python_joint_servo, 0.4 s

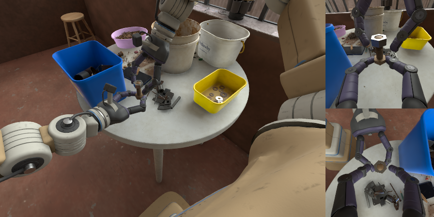R joints 129 53 -113 104 -57 35 151, 429 -233 144, 6 54 -84, 100 -1 7, 42, tips 0 -29 146, 0 29 147. L joints 100 -5 -121 87 11 -18 -170, 428 -222 100, 28 -91 -31, -96 -29 -1, 20, tips 0 19 145, 0 -17 145. Torso joints 305. Camera 108 -53 450, 49 -42 -76, -65 -76 0
right.servo_j([2.248, 0.925, -1.970, 1.810, -0.998, 0.616, 2.640])
right.gripper.move(0.042)
right.move_thumb(0.000, -0.029, 0.146)
right.move_index(0.000, 0.029, 0.147)
left.servo_j([1.739, -0.090, -2.117, 1.525, 0.192, -0.307, -2.962])
left.gripper.move(0.020)
left.move_thumb(0.000, 0.019, 0.145)
left.move_index(0.000, -0.017, 0.145)
torso.move(0.305)

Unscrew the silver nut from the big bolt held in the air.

right.servo_j([2.337, 0.668, -2.007, 1.748, -1.184, 0.600, 2.629])
left.servo_j([1.740, -0.091, -2.117, 1.525, 0.190, -0.308, -2.961])
left.gripper.move(0.005)
left.move_thumb(0.000, -0.003, 0.135)
left.move_index(0.000, 0.013, 0.129)
